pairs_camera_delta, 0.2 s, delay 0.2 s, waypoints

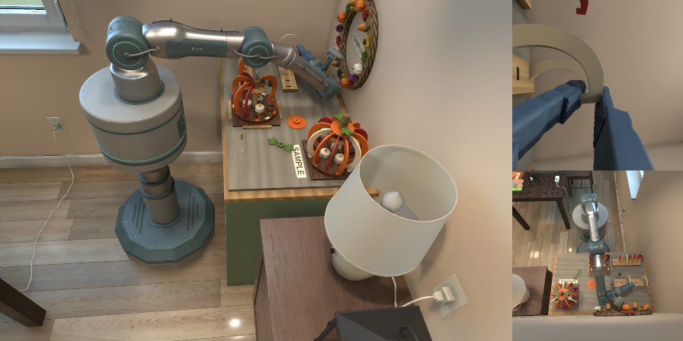R 191 -532 1450, -42 -80 42, 37 -57 -73, 17. Base. Camera 1755, 6 -63 -77

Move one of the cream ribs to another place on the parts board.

position x=+0 y=+0 z=+0 rotation rx=+0.2 ry=+0.1 rz=+0.0 grip=+18 | base forward=+1 left=+0 turn_left=+0.0
